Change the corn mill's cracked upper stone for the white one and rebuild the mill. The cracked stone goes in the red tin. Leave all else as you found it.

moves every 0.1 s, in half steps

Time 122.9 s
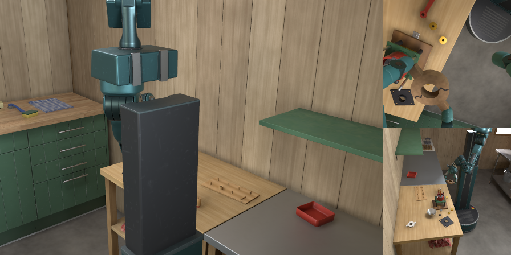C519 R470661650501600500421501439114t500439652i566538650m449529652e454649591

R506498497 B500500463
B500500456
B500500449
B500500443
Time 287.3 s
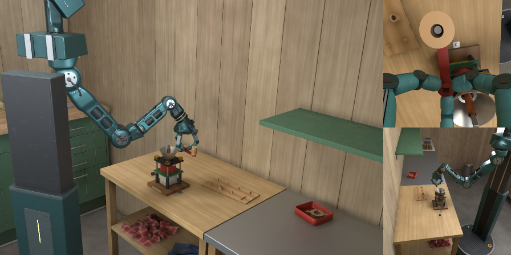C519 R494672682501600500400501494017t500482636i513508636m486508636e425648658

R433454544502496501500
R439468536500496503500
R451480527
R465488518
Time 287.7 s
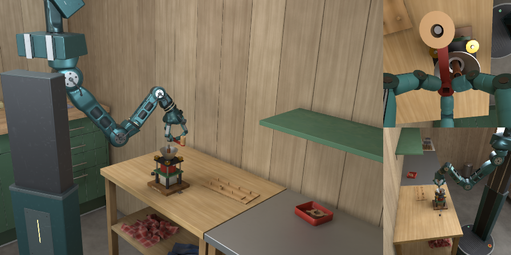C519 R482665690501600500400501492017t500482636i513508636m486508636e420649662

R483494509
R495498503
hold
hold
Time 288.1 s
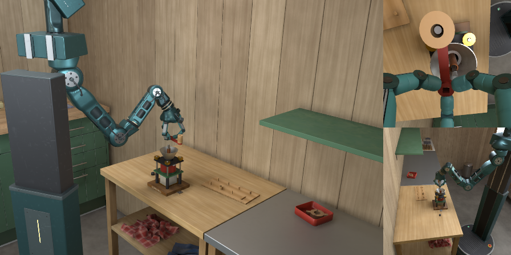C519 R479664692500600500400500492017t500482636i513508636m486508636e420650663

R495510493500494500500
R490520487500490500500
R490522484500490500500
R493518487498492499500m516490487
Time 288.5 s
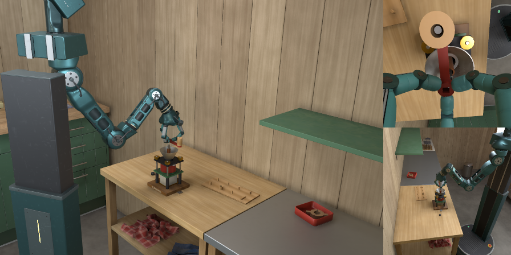C519 R478667690500600500401500487017t500482636i513508636m486508636e417652660

R495514493498494499500m516490487
R498510499m515490487
R500508500m515490487
R500508500m515489487
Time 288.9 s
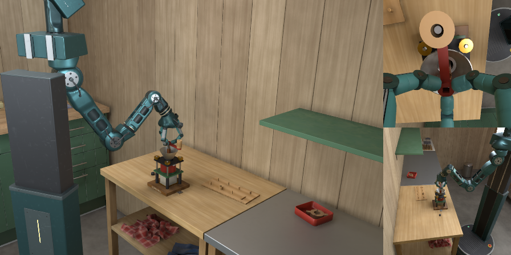C519 R477669689500600500401500484017t500482636i513508636m486508636e415653659

Ri486491488m515489487
Rm515489487
Ri486491488m515489487
R500500500i486491488m515489487
Ri486491488m515489487
Ri486491488m515489487
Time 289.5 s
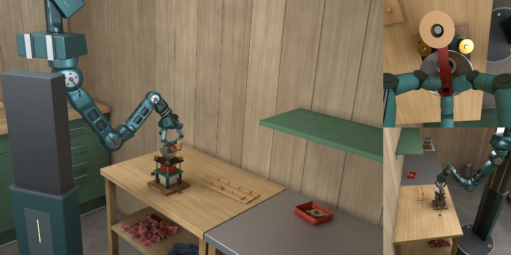C519 R477670689500600500401500484017t500482636i513508636m486508636e415653659

R500508500i486491488m515489487
R500516500i486491488m515489487
R498520499i486491488m515489487
R498520499i486491488m515489487
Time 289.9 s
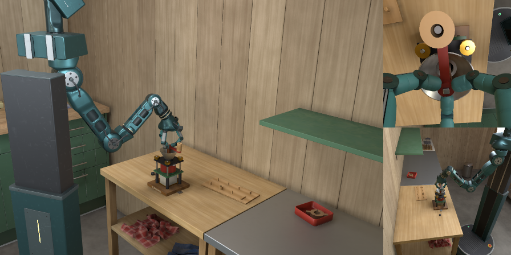C519 R477674689500600500401500484017t500482636i513508636m486508636e414654658

R500512500i486491488m515489487
Ri486491488m515489487
Ri486491488m515489487
Ri486491488m515489487
R500500500t500509495i489493492m512491491
Rt500503498i496497497m504497497
Rt500499500i501500500m499500500
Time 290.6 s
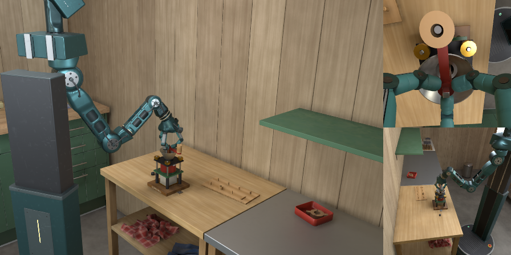C519 R477675689500600500401500484017t500482636i513508636m485508636e413655657

Rt500499500
Rt500498500i502501500m498501500
Rt500498499i502501499m498501500
Rt500494500i506503500m495503500
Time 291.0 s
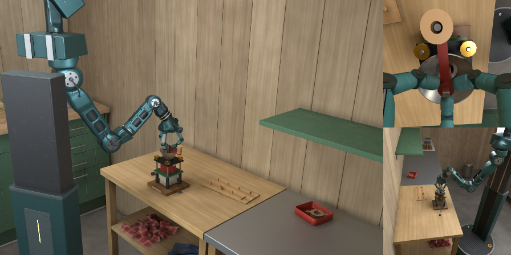C519 R477675689501600500401500484022t500479636i515509636m484509636e413655657

Rt500491500i509505500m492505500
Rt500494500
Ri505503501
R500498500
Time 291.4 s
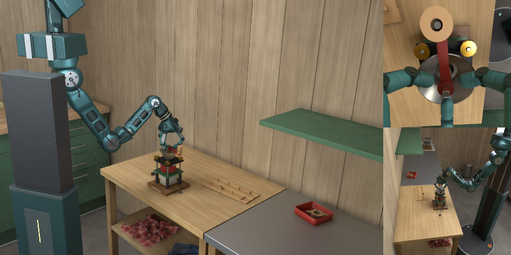C519 R477675689501600499401500484038t500472636i523513636m477513636e413655657

R499486502
R495474506
R484478523500504500500
R472492542500510500500
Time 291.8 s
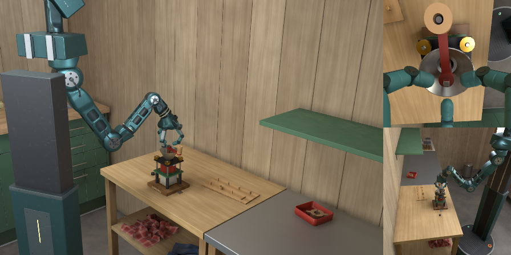C519 R476671690501600500401501484040t500472636i524514637m476514636e414654659

R456508562500516500500
R443522575500522500500
R441542575500526500500
R443560569500528500500
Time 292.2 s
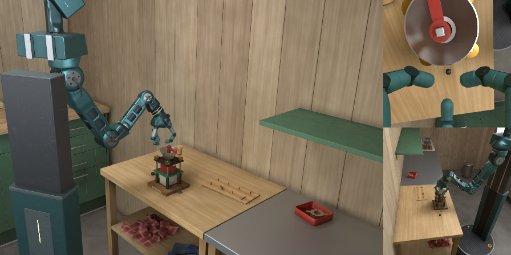C519 R465676705501600499400501500040t500472636i524514637m476514636e408654666

R451578558502528501500
R460588550502526501500
R471598541500522500500
R477602533500518500500
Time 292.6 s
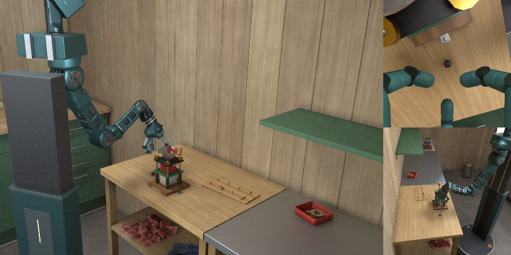C519 R456694716500600499402501519040t500472636i524514637m476514636e402655668

R487596523502514501500
R493582515503510500500
R497564510501508498500
R499546504
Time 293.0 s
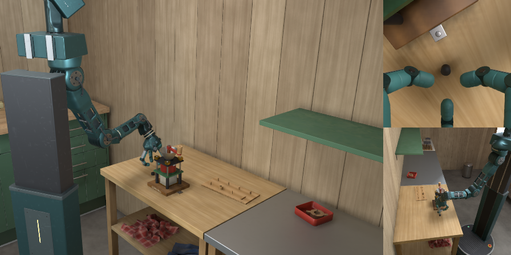C519 R454712720500600499404500527040t500472636i524514637m476514636e401655670

R502524501
R500506500
hold
hold
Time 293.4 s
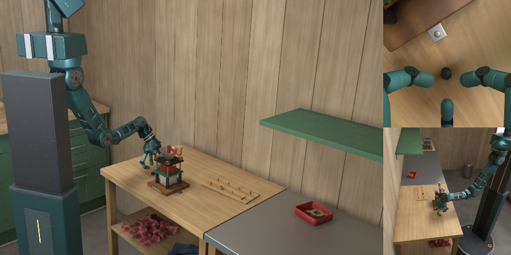C519 R454715720501600499404501527040t500472636i524514637m476514636e401655670

R499518502502500501500t500503501i497498500m502499501
R500536503t500506501i495497500m504498501
R500542503t500505500m504498500
R502538504500502500500t500504500i495497500m505497500
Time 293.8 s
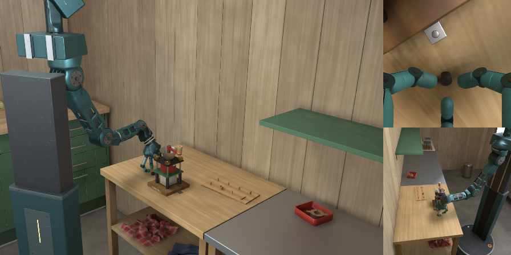C519 R454720720500600500404500527033t500476637i521512637m478513637e402654671

R500528503t500503500i495497500m505497500
R500518500i495497500
Rt500503500i495497500m505497500
Rt500504500i495497500m505497500
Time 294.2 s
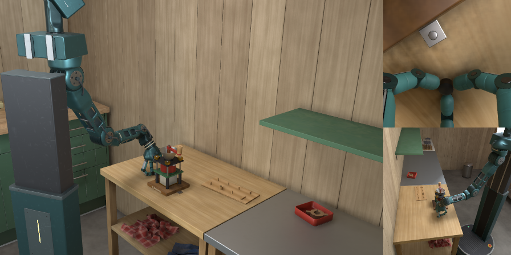C519 R454725721500600500404500528021t500480637i515509637m483510637e402653672

R500500500t500504500i495497500m505497500
Rt500500499i499499499m501499499
Rt500506495i491495492m509495492
Rt500513490i482490484m518490484
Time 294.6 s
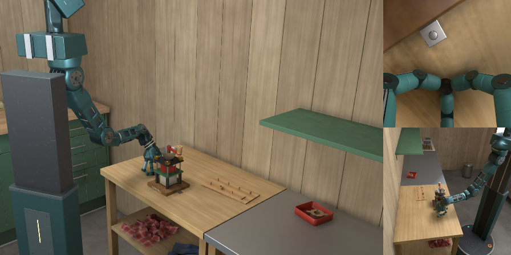C519 R454725721500600500404500528016t500482636i513507636m486508636e402653672

Rt500518486i477487478m523487478
R500496500t500517488i478487480m522487480
R500482500
R498464499500498500500
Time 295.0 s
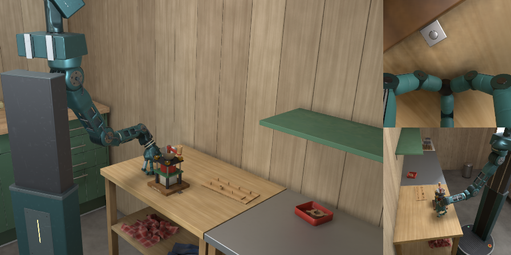C519 R454724721500600500404500528014t500483636i512507636m487508636e402654671

R496442492500496500500
R496424486500496500500
R498410480500494500500
R500404474499492502500
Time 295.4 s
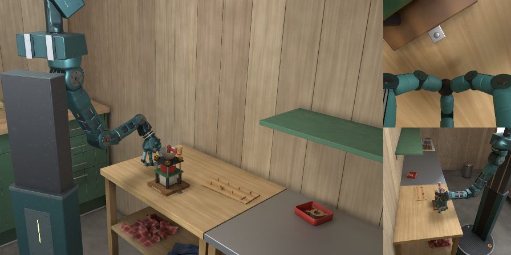C519 R454711719500600500403500526014t500483636i512507636m487508636e400656668

R506402469499490502500
R512404466500488500500
R518408461500486500500
R525412456499486502500
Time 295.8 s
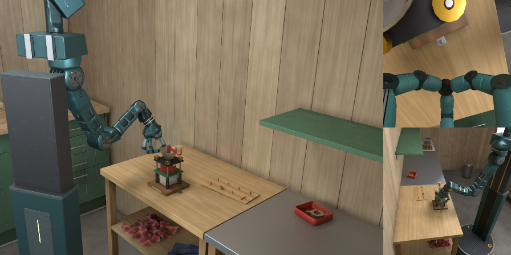C519 R456688711500600501401500517014t500483636i512507636m487508636e401656665

R537416450499484502500
R545424446500484500500
R553434445500484500500
R557444443497486500500
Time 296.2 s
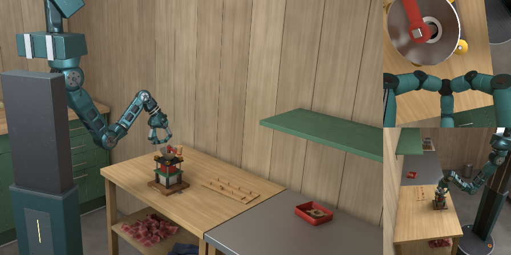C519 R465672700500600501400500505014t500483636i512507636m487508636e409654664

R558456446498488499500
R550468453500490500500
R541478464500494500500
R530486475500496500500
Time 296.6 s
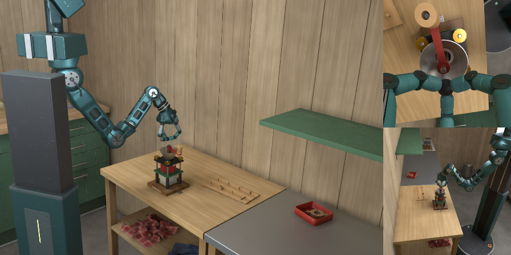C519 R476664690500600500400500498014t500483636i512507636m487508636e418651662

R516494487
hold
R499500502498500499500
hold
